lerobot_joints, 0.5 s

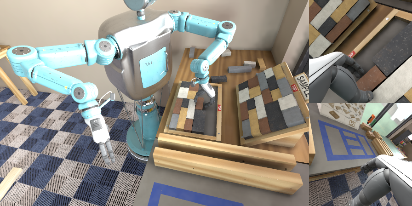R joints 58 111 -60 133 59 -54 66, 380 -475 164, 0 0 -100, 91 -42 0, 96, tips 15 -12 123, 21 106 124, 4 106 125. L joints 91 25 -103 112 62 -85 120, 425 70 32, -32 -17 -93, -82 -44 36, 47, tips 15 -15 124, 21 -77 126, 4 -77 126. Torso joints 260. Base. Camera 812 -577 715, -58 47 -67, 69 71 -10
{"right_j1.pos": 58.3, "right_j2.pos": 111.5, "right_j3.pos": -60.0, "right_j4.pos": 133.1, "right_j5.pos": 58.9, "right_j6.pos": -53.6, "right_j7.pos": 66.1, "right_grip.pos": 100, "right_thumb_x.pos": 15.0, "right_thumb_y.pos": -12.0, "right_thumb_z.pos": 123.1, "right_index_x.pos": 21.2, "right_index_y.pos": 105.6, "right_index_z.pos": 124.3, "right_middle_x.pos": 4.0, "right_middle_y.pos": 106.3, "right_middle_z.pos": 125.3, "left_j1.pos": 91.3, "left_j2.pos": 24.7, "left_j3.pos": -103.1, "left_j4.pos": 111.6, "left_j5.pos": 62.4, "left_j6.pos": -85.1, "left_j7.pos": 119.7, "left_grip.pos": 49, "left_thumb_x.pos": 15.1, "left_thumb_y.pos": -15.0, "left_thumb_z.pos": 124.0, "left_index_x.pos": 21.4, "left_index_y.pos": -77.0, "left_index_z.pos": 125.7, "left_middle_x.pos": 4.5, "left_middle_y.pos": -77.3, "left_middle_z.pos": 125.9, "t1.pos": 259.7, "forward.pos": 0.0, "left.pos": 0.0, "turn_left.pos": 0.0}

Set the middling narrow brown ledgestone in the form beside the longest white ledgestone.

{"right_j1.pos": 58.3, "right_j2.pos": 111.5, "right_j3.pos": -59.9, "right_j4.pos": 133.1, "right_j5.pos": 59.0, "right_j6.pos": -53.6, "right_j7.pos": 66.1, "right_grip.pos": 100, "right_thumb_x.pos": 15.0, "right_thumb_y.pos": -12.0, "right_thumb_z.pos": 123.1, "right_index_x.pos": 21.2, "right_index_y.pos": 105.6, "right_index_z.pos": 124.3, "right_middle_x.pos": 4.0, "right_middle_y.pos": 106.3, "right_middle_z.pos": 125.3, "left_j1.pos": 91.6, "left_j2.pos": 24.0, "left_j3.pos": -103.1, "left_j4.pos": 113.0, "left_j5.pos": 62.7, "left_j6.pos": -86.0, "left_j7.pos": 121.6, "left_grip.pos": 48, "left_thumb_x.pos": 15.0, "left_thumb_y.pos": -16.0, "left_thumb_z.pos": 123.9, "left_index_x.pos": 21.4, "left_index_y.pos": -77.3, "left_index_z.pos": 125.6, "left_middle_x.pos": 4.5, "left_middle_y.pos": -77.2, "left_middle_z.pos": 124.9, "t1.pos": 259.4, "forward.pos": -0.1, "left.pos": 0.0, "turn_left.pos": 0.0}
